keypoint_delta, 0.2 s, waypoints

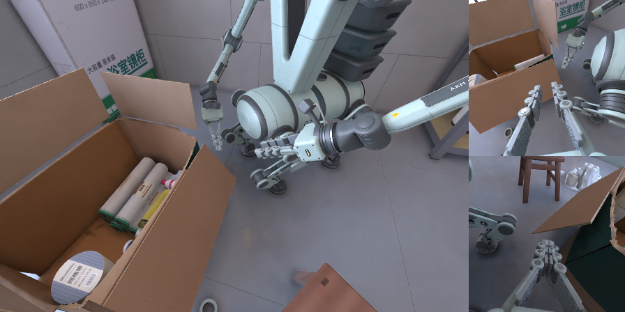R -80 580 615, 17 64 -75, -98 0 -21, 0. L 73 388 401, -70 57 43, 53 0 85, 22. Camera 848, -2 72 70, 100 2 0

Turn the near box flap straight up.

R507542476507505507499505504 L500501500517499528483500473
